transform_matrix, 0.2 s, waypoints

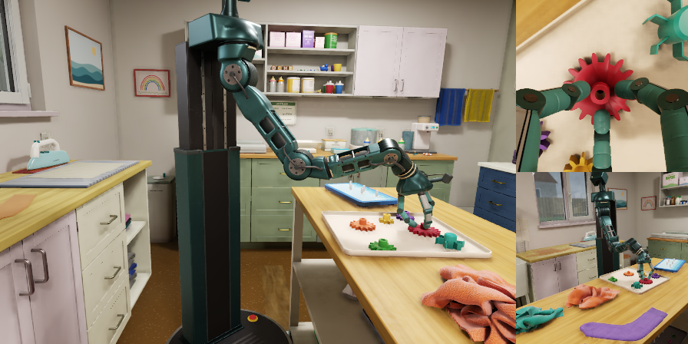R 545 329 36, 29 9 -95, -20 -97 -15, 30, tips 0 -23 152, 21 12 152, -20 12 152. Base. Camera 898 -633 351, -75 64 -19, 65 76 2
matrix: 0.934 -0.204 0.292 0.545 -0.240 -0.967 0.091 0.329 0.264 -0.155 -0.952 0.036; gripper: 0.030; thumb: 0.000 -0.023 0.152; index: 0.021 0.012 0.152; middle: -0.020 0.012 0.152
base: 0.000 0.000 0.000

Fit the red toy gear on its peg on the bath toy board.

matrix: 0.934 -0.204 0.292 0.545 -0.240 -0.967 0.091 0.329 0.264 -0.155 -0.952 0.034; gripper: 0.022; thumb: 0.000 -0.018 0.152; index: 0.017 0.010 0.152; middle: -0.016 0.010 0.152
